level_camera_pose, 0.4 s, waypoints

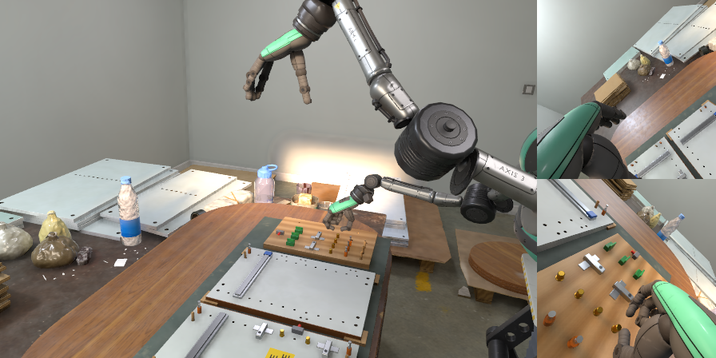R 262 652 1303, -1 100 0, -98 -1 19, 9, tips 18 30 106, 18 64 108, 6 44 74, -10 41 66, -21 39 59. L 28 117 852, 0 100 0, 90 0 -44, 96, tips 15 12 123, 21 -106 124, 4 -106 125, -13 -107 122, -28 -104 102. Base. Camera 884, 1 33 94, 100 -2 0
R565663576499600500402499519009t500500500i500500500m500500500r500500500l500500500 L507529463500600500590500456096t500500500i500500500m500500500r500500500l500500500 B500500500

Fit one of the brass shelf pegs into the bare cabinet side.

R566668575500600500402500519009t500499500
